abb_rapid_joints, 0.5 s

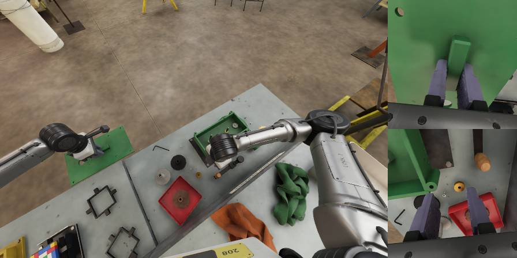R joints 69 40 -94 134 66 -88 -18, 326 -125 177, 0 1 -100, -92 -39 0, 38. L joints 81 70 -98 111 80 -76 -24, 447 381 194, 0 0 -100, -92 -38 0, 18. Torso joints 406. Base. Camera 220 -11 753, 42 -8 -90, -18 -98 0
T_ROB_R: MoveAbsJ [68.8,40.2,-94.1,133.9,66.1,-88.2,-18.2], vmax, fine, tool0;
T_ROB_R: g_MoveTo 37.6;
T_ROB_L: MoveAbsJ [80.5,69.5,-97.9,111.4,80.5,-75.7,-24.3], vmax, fine, tool0;
T_ROB_L: g_MoveTo 17.5;
Set_torso [405.7];
Set_base [0.0,0.0,0.0];

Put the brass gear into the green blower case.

T_ROB_R: MoveAbsJ [71.6,56.9,-91.8,127.8,71.6,-82.5,-40.6], vmax, fine, tool0;
T_ROB_L: MoveAbsJ [80.7,69.6,-97.8,111.4,80.7,-75.9,-24.4], vmax, fine, tool0;
T_ROB_L: g_MoveTo 0.1;
